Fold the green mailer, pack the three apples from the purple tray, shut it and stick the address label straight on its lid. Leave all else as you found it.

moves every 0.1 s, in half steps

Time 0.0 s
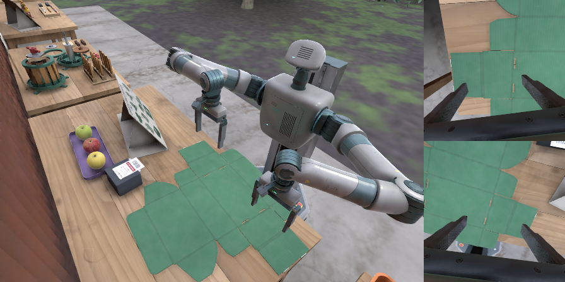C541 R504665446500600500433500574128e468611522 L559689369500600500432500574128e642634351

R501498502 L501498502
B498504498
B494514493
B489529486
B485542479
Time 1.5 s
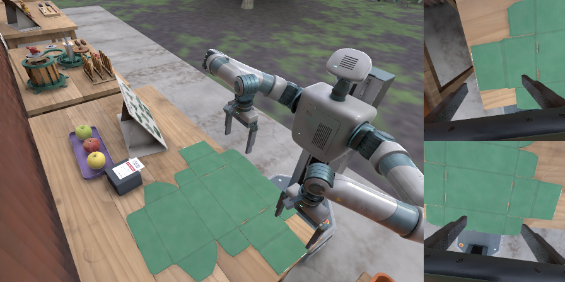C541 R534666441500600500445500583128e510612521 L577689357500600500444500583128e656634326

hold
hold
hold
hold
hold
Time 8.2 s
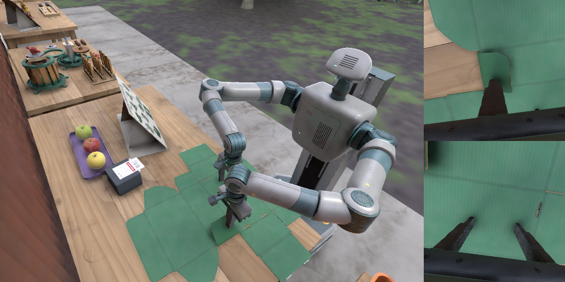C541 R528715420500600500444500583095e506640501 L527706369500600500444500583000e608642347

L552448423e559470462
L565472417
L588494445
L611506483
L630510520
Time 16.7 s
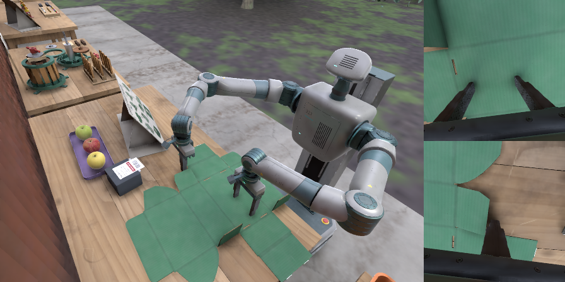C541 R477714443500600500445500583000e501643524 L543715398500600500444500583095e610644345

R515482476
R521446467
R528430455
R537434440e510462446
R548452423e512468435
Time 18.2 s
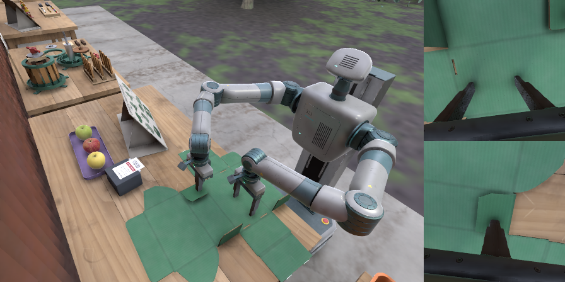C541 R495713416500600500445500583000e506642500 L543715398500600500444500583095e610644346

R488448518
R473426539
R462426559
R451446578
R452472591
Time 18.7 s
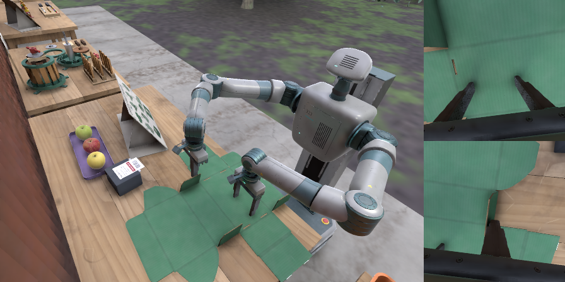C541 R489700426500600500445500583000e504636507 L543715398500600500444500583095e610644346

R488492601e487492597
R530506607e490496612
R572510610e494496619
R593514613e499502623
R605514613e504502619
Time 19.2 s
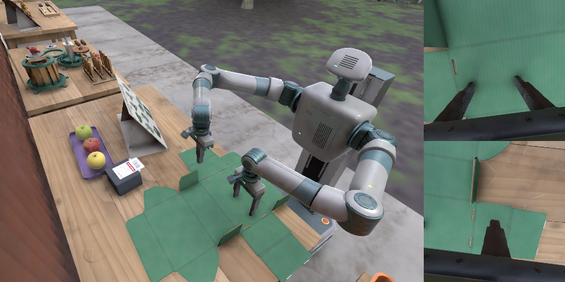C541 R497701448499600499445500583000e502635530 L543715398500600500444500583095e610644346

R609514615
R611514614
R608520611
R596544599
R579568584e513534571
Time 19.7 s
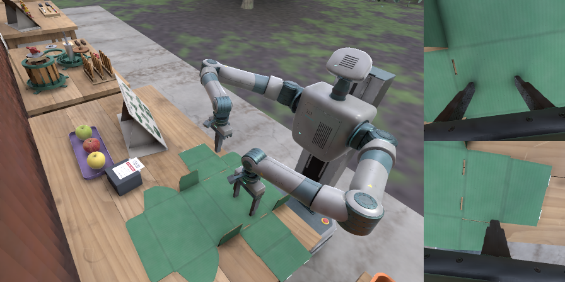C541 R518706471499600499445500583000e504638553 L543715398500600500444500583095e610644345

R552574554e507534543
R528564527e502528525
R510538508
R503520501
hold
hold
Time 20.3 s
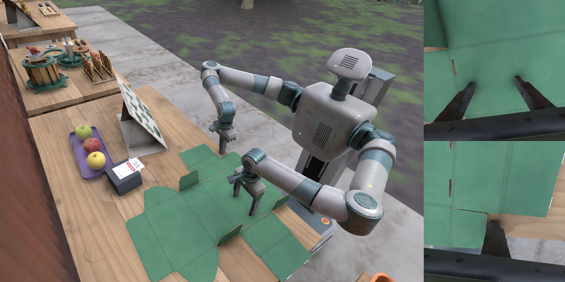C541 R523716476500600500445500583000e505642559 L543715398500600500444500583095e610644346

R508506487
R515502478
R518488476
R513468480
R513442480
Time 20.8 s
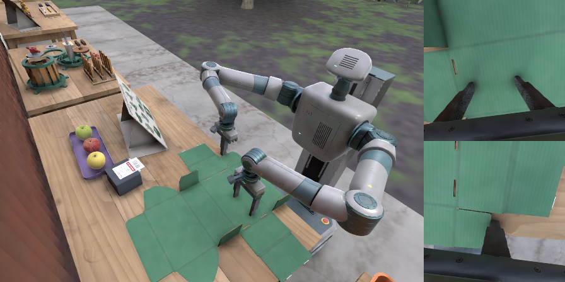C541 R525714475499600501445499583000e504641556 L543715398500600500444500583095e610644345

R521424470
R528422455
R531432453e498456456
R509462485e503476498
R483500525e510504544
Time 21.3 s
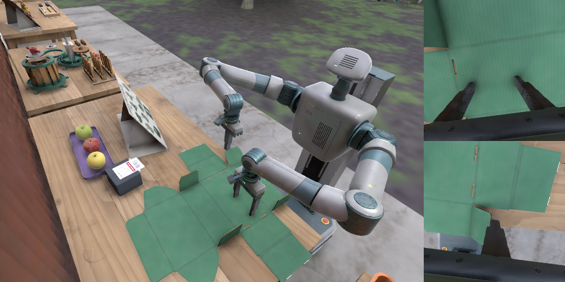C541 R528700469499600501445499583000e504633549 L543715398500600500444500583095e610644346

R467562548e508544564
R471606543e503564555
R488594515
R505544489
R516482473
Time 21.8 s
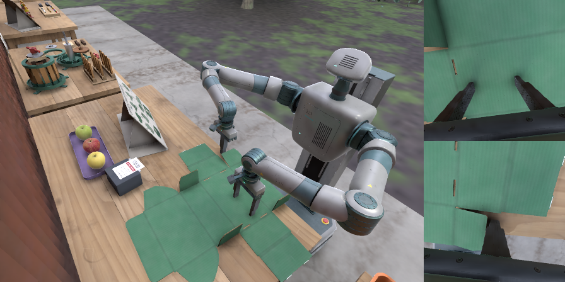C541 R524714475500600500445500583000e505641557 L543715398500600500444500583095e610644345

R521444467
R528430455
R538434441
R551454424e491460410
R556476413e491468396
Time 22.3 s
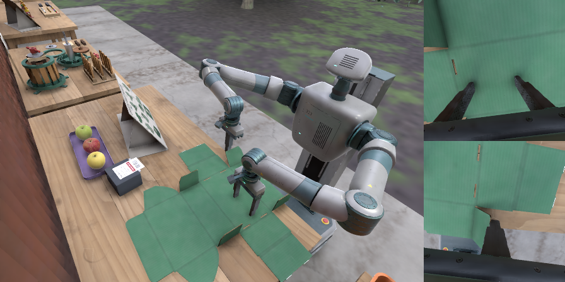C541 R530703466500600500445500583000e504634546 L543715398500600500444500583095e610644345

R556498413e493478395
R548512423
R541530435
R534544446
R526556459
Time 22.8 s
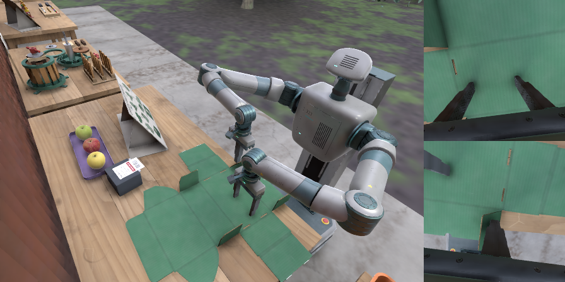C541 R540705451500600500445500583000e503633526 L543715398500600500444500583095e609644346

R519558471
R510548482
R504526492
R496484505
R488448518
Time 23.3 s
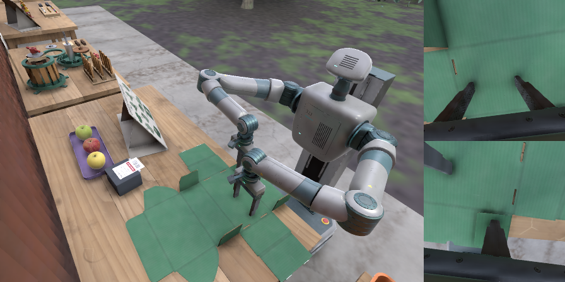C541 R543713448500600500445500583000e502637521 L543715398500600500444500583095e610644346

R475426538e505458559
R461426557e508458581
R449446576
R441470589
R429490599
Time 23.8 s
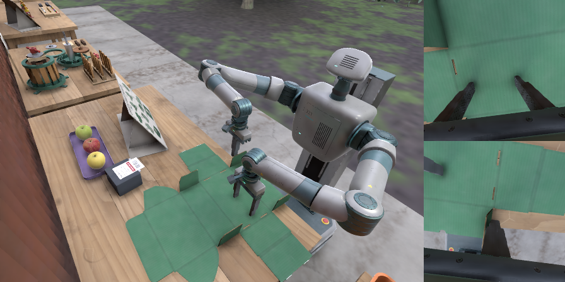C541 R535700459500600499445500583000e503631538 L543715398500600500444500583095e610644346

R415500604
R401506601e523528626
R388510592e526526612
R377516578e524526592
R369520567e520528571
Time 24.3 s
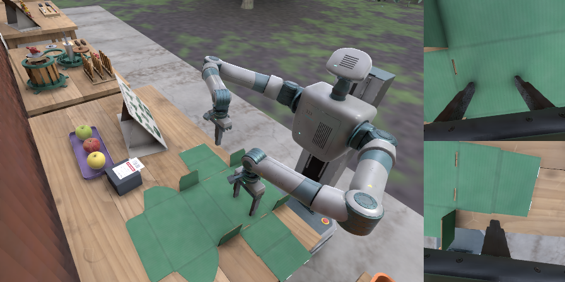C541 R514701479501600499445501583000e507637563 L543715398500600500444500583095e610644345

R364524558e515528552
R362530552e509526532
R365546536e502528513
R378562518e492526488
R414568504
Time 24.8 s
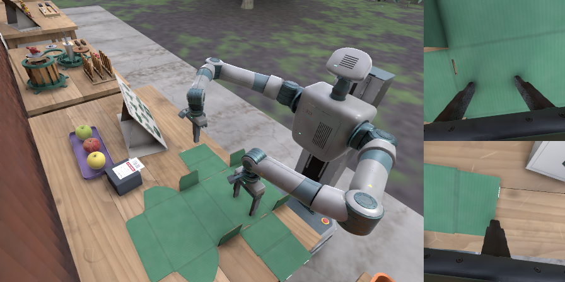C541 R487708489501600499445501583000e509643570 L543715398500600500444500583095e610644345

R455560496
R485540495
hold
hold
hold
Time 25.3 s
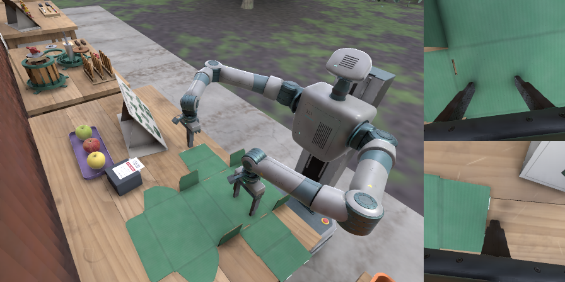C541 R481716488500600500445500583000e508645569 L543715398500600500444500583095e610644346

R506504484
R513502472
R515484468
R514464474
R512440478
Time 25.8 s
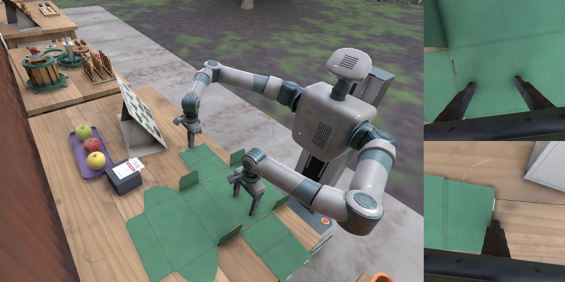C541 R483714486500600501445499583000e507645566 L543715398500600500444500583095e610644345

R517426472
R524422460
R530426451
R537434443
R537446443e493468459
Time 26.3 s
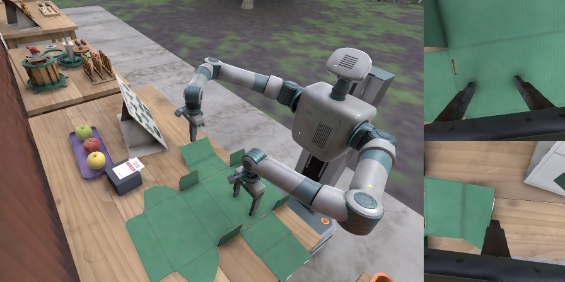C541 R486699481499600501445498584000e506638561 L543715398500600500444500583095e610644345

R516466473
R490494514
R465540552
R454580568
R464610555
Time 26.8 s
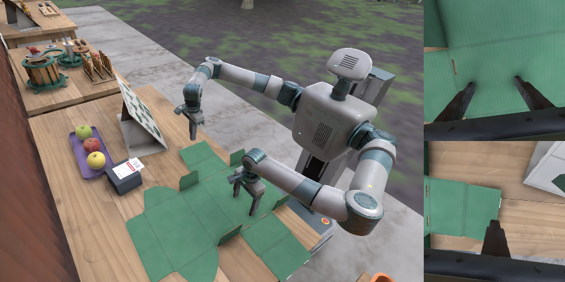C541 R484700483500600500445500583000e507639564 L543715398500600500444500583095e610644346

R479614530e505548530
R492584510e502532513
Re501512504
hold
hold
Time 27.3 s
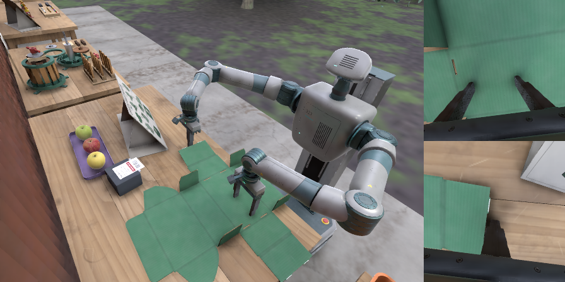C541 R481715487500600500445500583000e508645568 L543715398500600500444500583095e610644345

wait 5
R499500496
hold
hold
hold
R507498488
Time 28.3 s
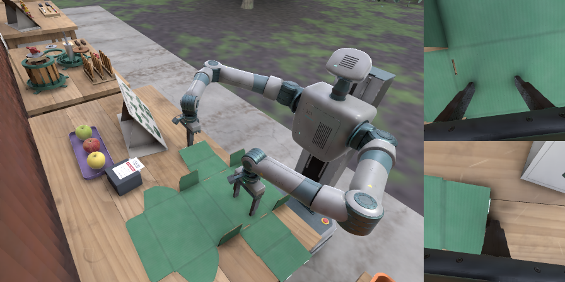C541 R481715487500600500445500583000e508645567 L543715398500600500444500583095e610644345

R512494478497500499500
R516484473487500492500
R517472472475500483500
R524454463462500475500
R532442450453498469500
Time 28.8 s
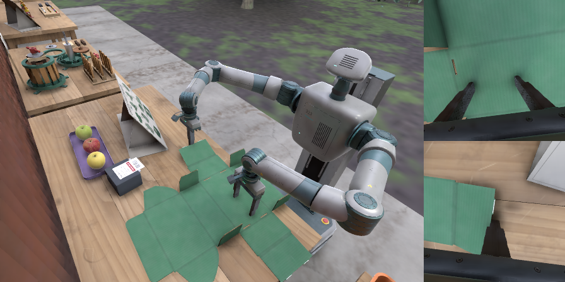C541 R484711484507599489445513583000e509646570 L543715398500600500444500583095e610644345

R543436434449498466500
R551440421450500468500
R552462416464500478500
R546484424e493506486
R535526444496500498500e489506476
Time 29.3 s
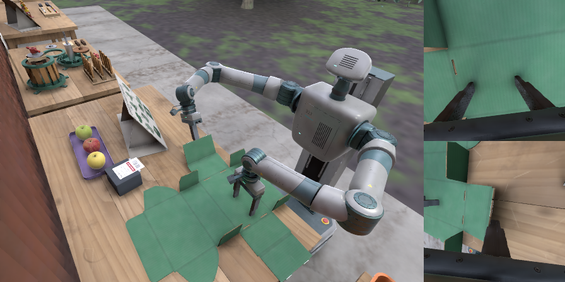C541 R493701470525589462450545574000e509648572 L543715398500600500444500583095e610644345

R522558464505500504500e489510476
R515574478512500507500e489516476
R506566491513500508500e491512479
R503538493e493500483
R503510493507500503500e495494484
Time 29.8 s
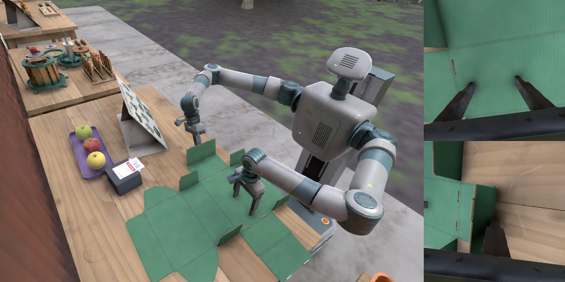C541 R496712466521592468449539577000e507650568 L543715398500600500444500583095e610644345

R505474489
R511448483
R519422471
R528412455
R540408438
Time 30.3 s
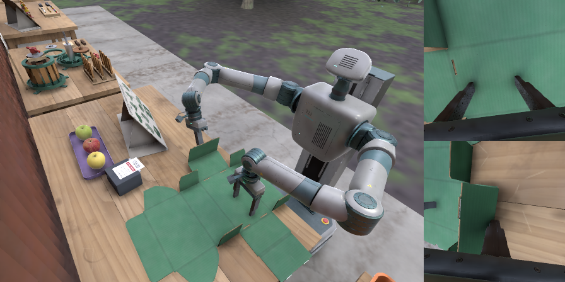C541 R498702462521593469449537577000e507645564 L543715398500600500444500583095e610644345

R549416422
R560432406501500502500e483454416
R566450397505500504500e483454401
R569472393506500506500e485460393
R566488404506500506500e490466404
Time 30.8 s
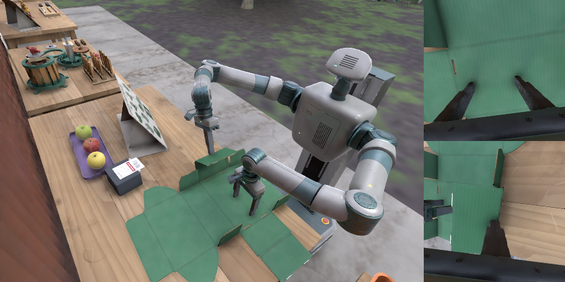C541 R510688445519594471448535578000e504636548 L543715398500600500444500583095e610644346

R560498456
R556500513504500502500
R563498564514498507500
R573496586526498514500
R581492590536498522500e513442498
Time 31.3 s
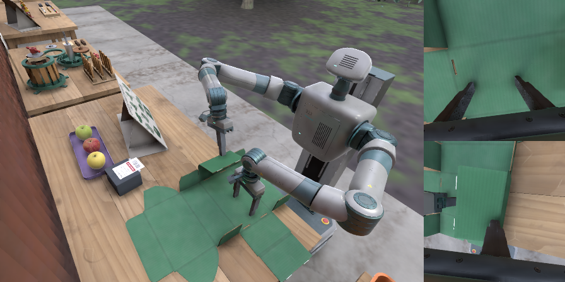C541 R522686446514596477446527580000e504631545 L543715398500600500444500583095e610644345

R583492589539500522500e515434483 L503538498
R589496585535500520500e515438478
R595504576529500515500e512450475
R602518565518500510500e509466477
R605534551511500502500e504484476
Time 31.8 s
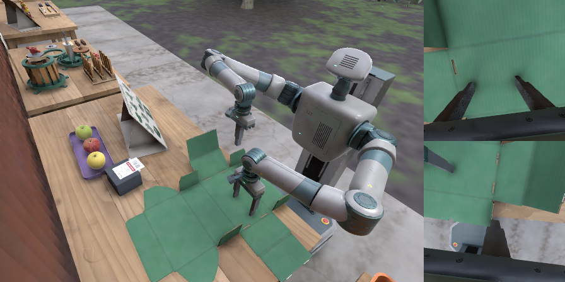C541 R541686463500600498444502583000e507619542 L543715398500600500444500583095e609644346

R593560540508500495500e494512473
R575580527510500489500e484532472
R546566515507500488500
R523540506
hold
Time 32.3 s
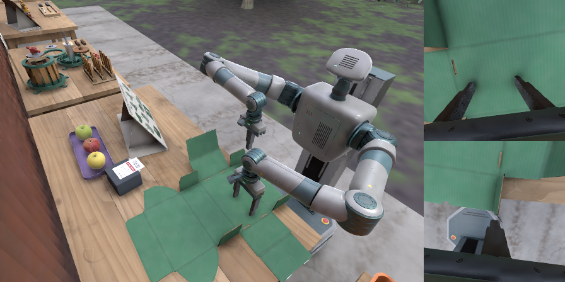C541 R555698469504600503444500583000e505623537 L543715398500600500444500583095e609644346

hold
hold
hold
R489502495
R481504489
R476502485503500501500
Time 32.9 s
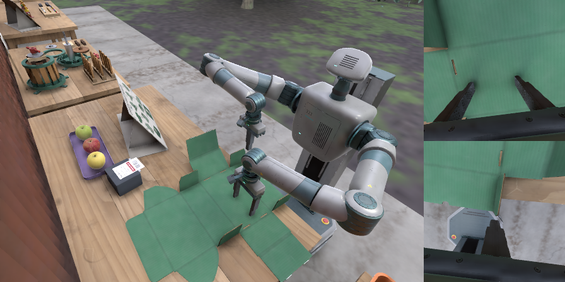C541 R554699468505600503445500583000e505624537 L543715398500600500444500583095e609644346

R475494483
R474482481
R469470475
R460464469498500501500
R450464461
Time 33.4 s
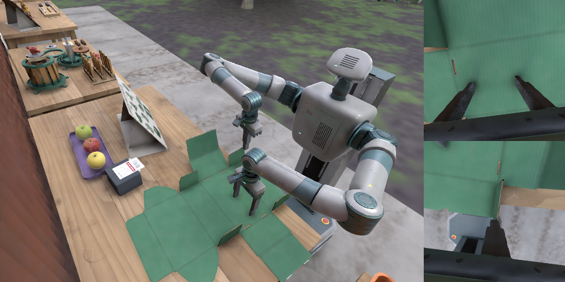C541 R549695465506600505444499583000e505623536 L543715398499600500444500583095e609644346

R443468456e503488491
R438472452e502490484
R434480450e501494480
R432490447e498502475
R430504448e497508473
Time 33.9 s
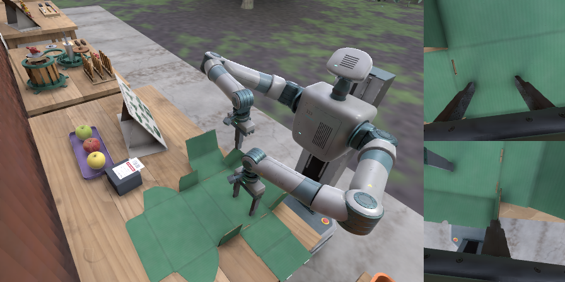C541 R538687456506600504444499583000e506621533 L543715398499600500444500583095e609644346

R431514450
R434524455
R439532458
R448538465
R461538473
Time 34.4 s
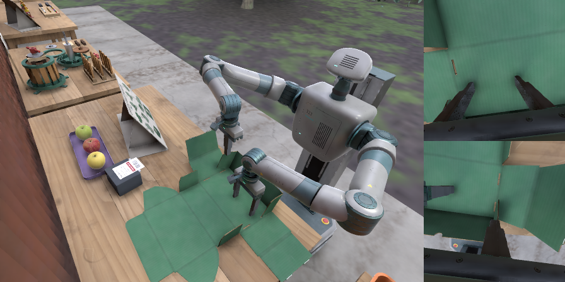C541 R525688447505600504444500583000e505623527 L543715398500600500444500583095e609644346

R499518498
R540492524
R566464543e509470532
R563446542e514460532
R508450509498500504500e510468512
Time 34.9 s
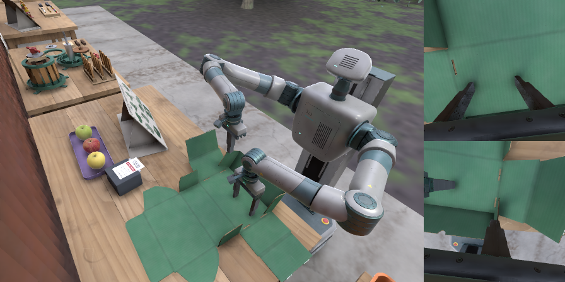C541 R531685451505600503444500583000e506620530 L543715398500600500444500583095e609644346

R450464471496500505500e505484489
R398486440496500508500
R374500425
R365510419496500505500
R364514417e497524426
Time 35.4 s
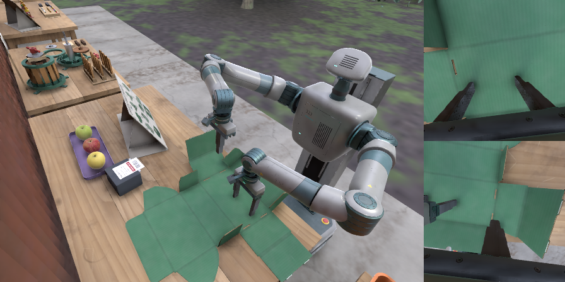C541 R514681440501600501444500583000e506620524 L543715398500600500444500583095e609644346

R364518417e501522413
R366518416
R366520416
R367520417
R376530424499500506500
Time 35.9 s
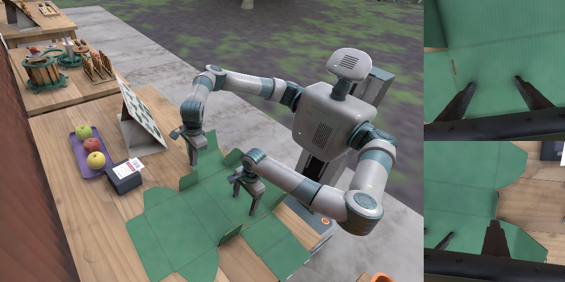C541 R486684423502600500444501583000e508626504 L543715398500600500444500583095e609643346

R390542431497500507500
R420570447495500511500
R448588465494500513500
R474576481493500512500
hold
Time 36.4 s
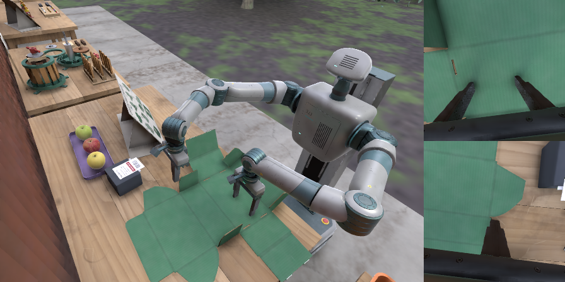C541 R471697413496600498444500583000e510635491 L543715398500600500444500583095e609643346

R495516496498500504500
hold
hold
hold
hold
R508504504
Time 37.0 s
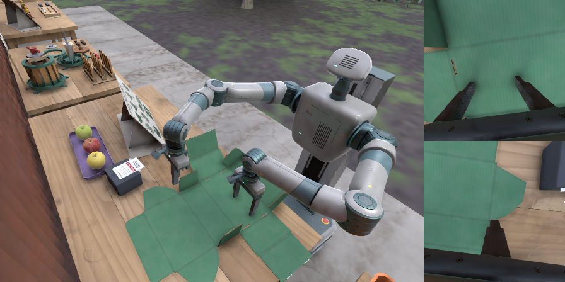C541 R470699412495600497444500583000e509636491 L543715398500600500444500583095e609643346

R515504509
R520500513500498500500
R522492515
R524482515
R534476519
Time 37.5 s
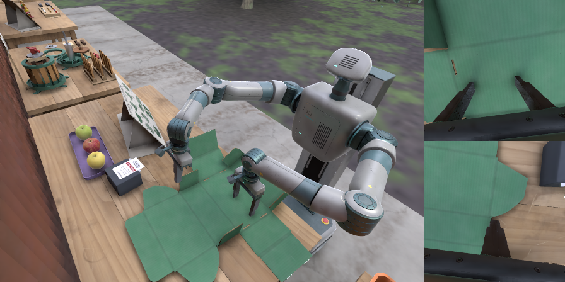C541 R473697415494600496444500583000e508634496 L543715398500600500444500583095e609643346

R544470524e497472535
R555466529
R564470535
R567476537501500497500
R571486539500500500500
